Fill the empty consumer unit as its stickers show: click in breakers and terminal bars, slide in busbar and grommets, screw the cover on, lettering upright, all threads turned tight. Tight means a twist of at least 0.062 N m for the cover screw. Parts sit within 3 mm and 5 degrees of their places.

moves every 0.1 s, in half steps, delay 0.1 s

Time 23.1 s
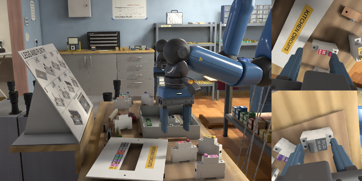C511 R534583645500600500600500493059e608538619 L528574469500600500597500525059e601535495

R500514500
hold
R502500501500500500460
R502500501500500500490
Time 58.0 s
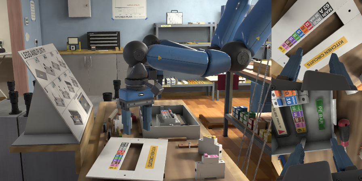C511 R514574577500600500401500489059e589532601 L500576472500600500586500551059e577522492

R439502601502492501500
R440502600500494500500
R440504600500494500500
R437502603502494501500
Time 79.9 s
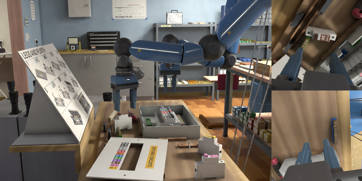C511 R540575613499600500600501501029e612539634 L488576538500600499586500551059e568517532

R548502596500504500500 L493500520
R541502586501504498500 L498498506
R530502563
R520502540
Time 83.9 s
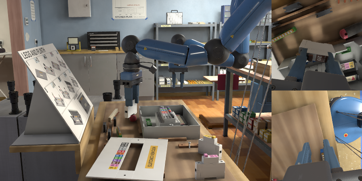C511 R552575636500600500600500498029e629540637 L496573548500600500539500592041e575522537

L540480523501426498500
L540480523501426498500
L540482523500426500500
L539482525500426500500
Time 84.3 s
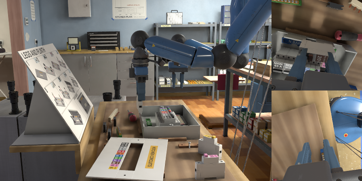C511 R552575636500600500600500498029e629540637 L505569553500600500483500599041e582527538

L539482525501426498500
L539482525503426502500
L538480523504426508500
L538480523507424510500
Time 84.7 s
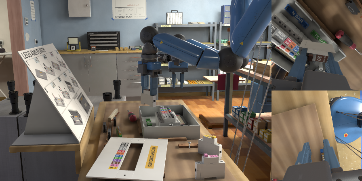C511 R552575636500600500600500498029e629540637 L514565559499600501433498574041e589530540

L536482525510426510500
L538484523511426508500
L538492523510428503500
L531526516503446490500
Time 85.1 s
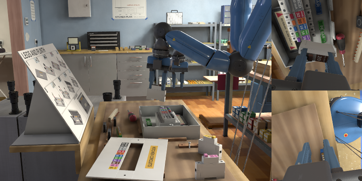C511 R552575636500600500600500498029e629540637 L522561564489599504404489525041e598534539

L523562510494466478500
L513576502495484484500
L504572498498496493500
L504560495
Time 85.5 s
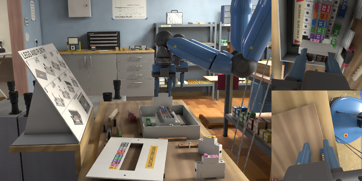C511 R552575636500600500600500498029e629540637 L527572567499600501400499496041e601535540

L505542494
L505520496
hold
L500498500
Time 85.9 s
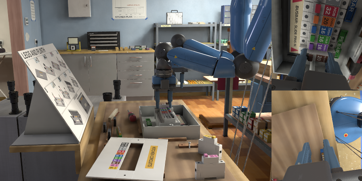C511 R552575636500600500600500498029e629540637 L528582566500600500400500496041e603536539

hold
hold
L503500500500498500500
hold
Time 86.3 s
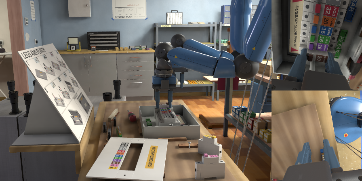C511 R552575636500600500600500498029e629540637 L528582566500600500400500496041e603536539

L503504500
L502510501
L500514500
L500512500
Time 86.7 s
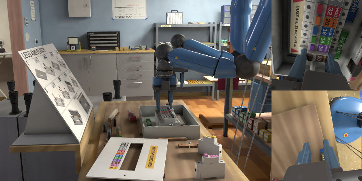C511 R552575636500600500600500498029e629540637 L529584566500600500400500495041e603536539

L500514500
L500518500
L502524501
L503528500
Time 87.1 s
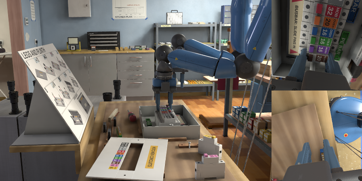C511 R552575636499600500600501498029e629540637 L528585566499600500400499495041e603536539

L501530498
L501534498
hold
hold
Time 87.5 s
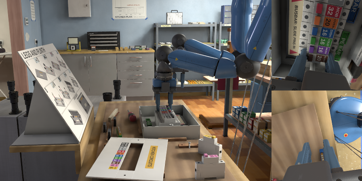C511 R553575636499600500600501498029e629540637 L528585566499600500400499495041e603536539

hold
L500522500
L500514500500500500511
L499506502
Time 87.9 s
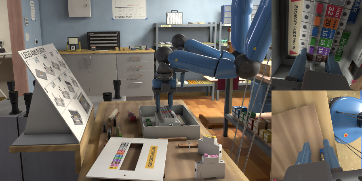C511 R553575636499600500600501498029e629540637 L528586566500600500400500495041e603536539

L499500502
L499498502502500501500
hold
hold
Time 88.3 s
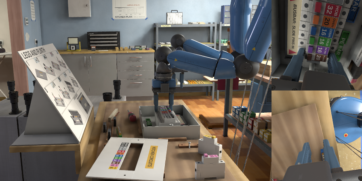C511 R552575636500600500600500498029e629540637 L528586566499600500400499495052e603536539

hold
hold
L500498500
L501484498
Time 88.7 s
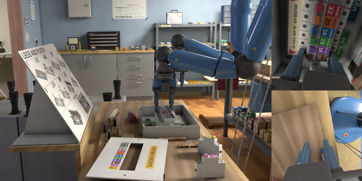C511 R552575636500600500600500498029e629540637 L528585566499600500400499495052e603536539

L502468491
L507462465
L512464434500498500507
L517478408
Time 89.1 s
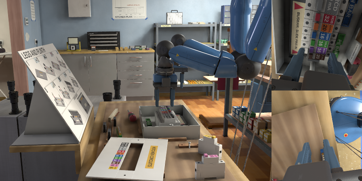C511 R552575637500600500600500498029e629540637 L529579560499600500400499495052e604536538

L519492392
L520500384498498499500
L520500384
L518500386
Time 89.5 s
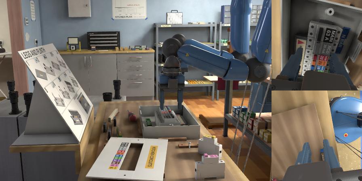C511 R552575636500600500600500498029e629540637 L533577536499600501400499494059e610538531

L518500386
L518500386498498499500
L520500384
L520500384
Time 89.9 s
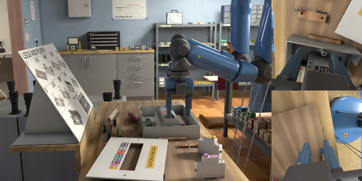C511 R552575636500600500600500498029e629540637 L537576511500600501400500493059e613539527

L520500384
L518500383500498500500
L518498383
L518498383497498500500
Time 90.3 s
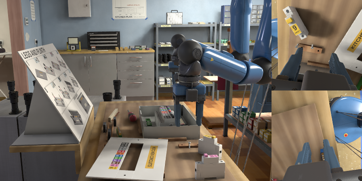C511 R552575636500600500600500498029e629540637 L542576485500600502400500492059e611538521

L518500383
L518500383498498499500
L518498386
L518498393
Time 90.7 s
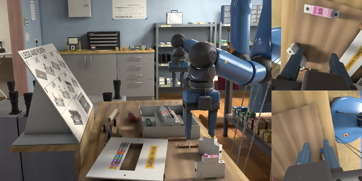C511 R552575636500600500600500498029e629540637 L546576460500600501400500490059e606535511

L515500406
L510498430
L507498455498498499500
L504498478
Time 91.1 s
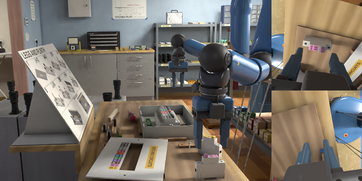C511 R552575636500600500600500498029e629540637 L549576442500600501400500490059e602531501

hold
hold
hold
hold
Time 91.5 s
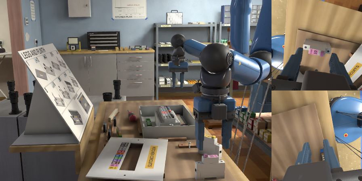C511 R552575636500600500600500498029e629540637 L549576440500600501401500490059e601530499

hold
L498500499
L498502499
hold
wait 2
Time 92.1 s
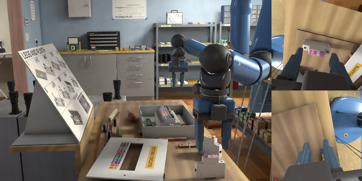C511 R552575636500600500600500498029e629540637 L549576440500600500401500490059e601530499

L500510503
L500522503
L499534502499502502500
L497540500499502502460
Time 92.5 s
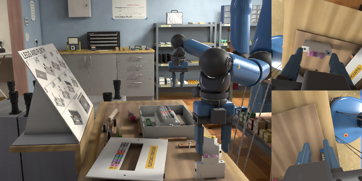C511 R552575636500600500600500498029e629540637 L549580440500600500401500490059e601530499

L499536502500500500460
L499524502500500500460
L502512501500500500460
L502506501499500502490
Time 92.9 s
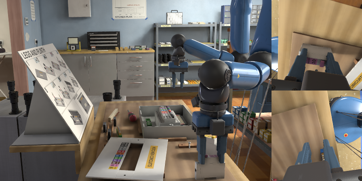C511 R552575636500600500600500498029e629540637 L549586440500600500400500490041e602531500

L500506500500500500490
L500506500500500500490
hold
hold
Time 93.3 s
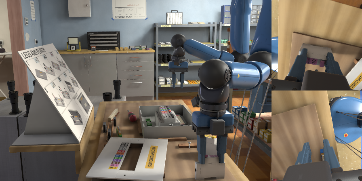C511 R552575636500600500600500498029e629540637 L549586440500600500400500490041e602531500

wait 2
L502488501
L500466507500504500500
L495442526500520500500
L492432554500538500500
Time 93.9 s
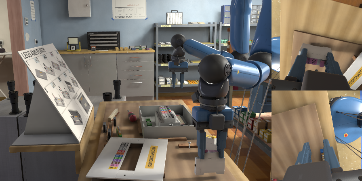C511 R552575636500600500600500498029e629540637 L548581442500600500400500494041e602531500

L489446582500556500500
L484468601500570500500
L482482607499574502500
L480486606496574505500
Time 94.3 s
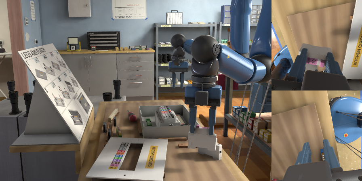C511 R552575636500600500600500498029e629540637 L545571461499600499408500538041e604534509

L480486606495576506500
L479486607495576506500
L479486607495576506500
L481486608494576505500
